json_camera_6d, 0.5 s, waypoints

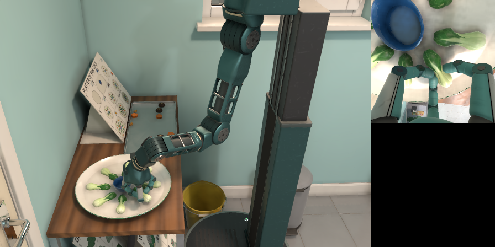R -166 264 1290, -1 84 54, 96 15 -22, 14, tips 0 -7 136, 26 15 137, -8 4 137. Base. Camera 935, 1 -84 -54
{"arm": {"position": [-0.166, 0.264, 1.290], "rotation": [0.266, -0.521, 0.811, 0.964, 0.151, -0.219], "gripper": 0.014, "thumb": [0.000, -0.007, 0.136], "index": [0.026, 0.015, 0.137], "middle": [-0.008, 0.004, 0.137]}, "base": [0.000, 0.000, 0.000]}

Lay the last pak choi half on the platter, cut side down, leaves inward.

{"arm": {"position": [-0.167, 0.275, 1.297], "rotation": [0.267, -0.515, 0.815, 0.964, 0.152, -0.219], "gripper": 0.024, "thumb": [0.000, -0.020, 0.137], "index": [0.025, 0.014, 0.136], "middle": [-0.018, 0.010, 0.136]}, "base": [0.000, 0.000, 0.000]}
